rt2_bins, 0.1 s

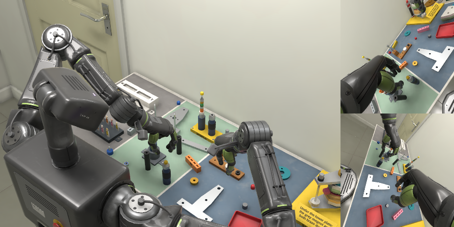R 373 -231 1006, 0 0 -100, 46 89 0, 15, tips 15 25 125, 15 68 126, 6 43 74, -10 40 66, -21 39 60. L 371 -2 941, 3 0 -100, -89 46 -3, 25, tips 15 -27 124, 23 -68 125, 6 -67 125, -10 -40 66, -21 -39 59. Base. Camera -405 -712 1926, 59 51 -62, 63 -77 -3

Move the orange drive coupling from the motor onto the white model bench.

0 128 128 128 128 128 128 213 128 128 128 128 128 128 128 128 128 128 128 128 128 128 128 137 143 130 128 128 128 198 128 131 129 128 128 128 128 127 129 128 128 129 128 128 128 128 128 128
